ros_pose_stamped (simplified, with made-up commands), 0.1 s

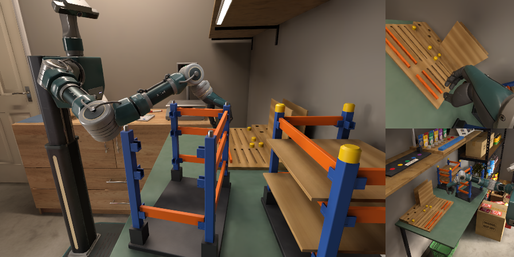R 677 -175 156, 2 -1 -100, 96 29 2, 13, tips 15 33 124, 24 61 125, 6 61 125, -10 40 66, -22 39 60. Base. Camera 630 -951 400, -7 95 -31, 100 6 -2
pose: {position: {x: 0.6766, y: -0.1748, z: 0.1564}, orientation: {x: 0.595, y: 0.804, z: 0.005, w: 0.011}}
gripper: {position: 0.0133}
thumb: {thumb_x: 0.0148, thumb_y: 0.0330, thumb_z: 0.1244}
index: {index_x: 0.0236, index_y: 0.0613, index_z: 0.1251}
middle: {middle_x: 0.0061, middle_y: 0.0612, middle_z: 0.1253}
ring: {ring_x: -0.0100, ring_y: 0.0402, ring_z: 0.0659}
little: {little_x: -0.0216, little_y: 0.0387, little_z: 0.0596}
base: {forward: 0.0000, left: 0.0000, turn_left: 0.000}

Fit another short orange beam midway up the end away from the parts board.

pose: {position: {x: 0.7018, y: -0.1477, z: 0.1158}, orientation: {x: 0.655, y: 0.756, z: 0.004, w: 0.010}}
thumb: {thumb_x: 0.0147, thumb_y: 0.0331, thumb_z: 0.1243}
middle: {middle_x: 0.0061, middle_y: 0.0613, middle_z: 0.1253}
ring: {ring_x: -0.0101, ring_y: 0.0403, ring_z: 0.0653}
little: {little_x: -0.0214, little_y: 0.0387, little_z: 0.0596}
base: {forward: 0.0000, left: -0.0002, turn_left: 0.000}
